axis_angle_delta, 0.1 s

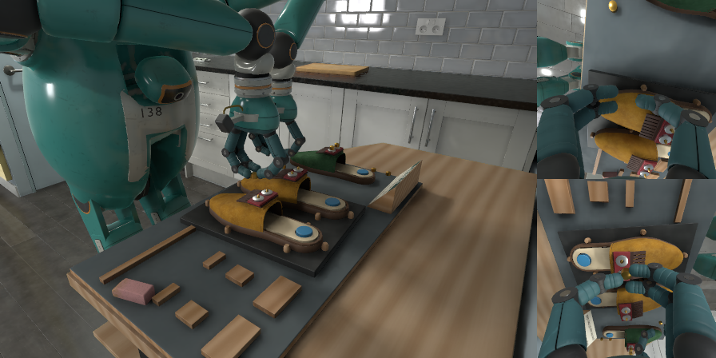R 437 -52 935, 0 1 -100, -100 -4 0, 4, tips 0 -13 130, 12 11 131, -12 6 130. L 353 138 896, -2 1 -100, 98 19 -2, 21, tips 0 20 130, 12 -18 130, -12 -18 131. Base. Camera 778 -489 1192, -53 73 -43, 81 58 0

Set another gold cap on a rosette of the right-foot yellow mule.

right position: 0.1 0.1 0.1; rotation: 0.37 -0.93 0.03 0.4; gripper: 0.0; thumb: 0.0 0.2 -0.1; index: 0.0 -0.4 -0.2; middle: 0.0 0.0 0.0
left position: -2.3 5.1 -1.4; rotation: 0.00 -0.11 -0.99 4.5; thumb: 0.0 0.0 0.0; index: 0.0 0.0 0.0; middle: 0.0 0.0 0.0
base: 0.0 0.0 0.0
